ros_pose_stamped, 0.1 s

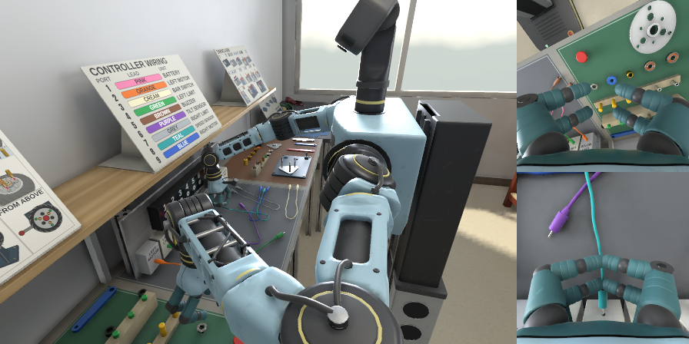R 546 -219 30, -15 0 -99, -1 100 0, 0, tips 19 -5 107, 19 5 107, -19 6 109, -19 -7 109. L 329 329 171, 0 0 -100, 39 92 0, 26, tips 19 21 109, 19 -21 109, -19 -21 109, -19 21 109. Base. Camera 99 666 660, 28 -85 -44, -96 -29 -4
right_pose: {position: {x: 0.5461, y: -0.2193, z: 0.0296}, orientation: {x: 0.004, y: -0.997, z: 0.002, w: 0.073}}
right_gripper: {position: 0.0000}
right_thumb: {thumb_x: 0.0186, thumb_y: -0.0052, thumb_z: 0.1073}
right_index: {index_x: 0.0186, index_y: 0.0047, index_z: 0.1073}
right_middle: {middle_x: -0.0186, middle_y: 0.0061, middle_z: 0.1091}
right_ring: {ring_x: -0.0186, ring_y: -0.0067, ring_z: 0.1092}
left_pose: {position: {x: 0.3290, y: 0.3292, z: 0.1715}, orientation: {x: 0.196, y: 0.981, z: -0.001, w: 0.002}}
left_gripper: {position: 0.0263}
left_thumb: {thumb_x: 0.0186, thumb_y: 0.0212, thumb_z: 0.1087}
left_index: {index_x: 0.0186, index_y: -0.0213, index_z: 0.1092}
left_middle: {middle_x: -0.0186, middle_y: -0.0209, middle_z: 0.1090}
left_ring: {ring_x: -0.0186, ring_y: 0.0212, ring_z: 0.1089}
base: {forward: 0.0000, left: 0.0000, turn_left: 0.000}

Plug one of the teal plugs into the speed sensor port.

right_pose: {position: {x: 0.5489, y: -0.2186, z: 0.0291}, orientation: {x: 0.004, y: -0.995, z: 0.001, w: 0.101}}
right_thumb: {thumb_x: 0.0186, thumb_y: 0.0021, thumb_z: 0.1015}
right_index: {index_x: 0.0186, index_y: -0.0072, index_z: 0.0970}
right_middle: {middle_x: -0.0186, middle_y: -0.0079, middle_z: 0.0964}
right_ring: {ring_x: -0.0186, ring_y: 0.0082, ring_z: 0.0956}
left_pose: {position: {x: 0.3290, y: 0.3294, z: 0.1714}, orientation: {x: 0.196, y: 0.981, z: -0.002, w: 0.002}}
left_gripper: {position: 0.0265}
left_thumb: {thumb_x: 0.0186, thumb_y: 0.0213, thumb_z: 0.1085}
left_index: {index_x: 0.0186, index_y: -0.0212, index_z: 0.1086}
left_middle: {middle_x: -0.0186, middle_y: -0.0205, middle_z: 0.1091}
left_ring: {ring_x: -0.0186, ring_y: 0.0208, ring_z: 0.1090}
base: {forward: 0.0002, left: 0.0000, turn_left: 0.000}
